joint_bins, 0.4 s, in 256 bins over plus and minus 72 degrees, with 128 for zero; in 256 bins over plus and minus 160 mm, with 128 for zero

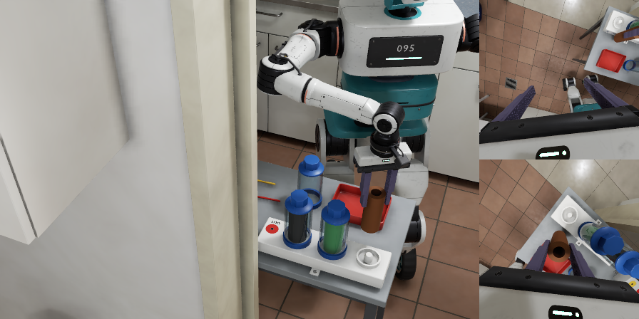R joints 102 29 -100 90 -80 85 -126, 495 -125 176, 1 0 -100, 11 -99 1, 49. L joints 150 45 -119 102 132 -99 50, 373 233 400, 0 0 -100, 0 -100 0, 128. Torso joints 338. Base. Camera 1590 -475 1248, -77 0 -64, 3 100 -3

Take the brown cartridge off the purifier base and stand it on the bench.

119 136 122 143 117 117 137 60 128 128 128 128 128 128 128 255 128 128 128 128
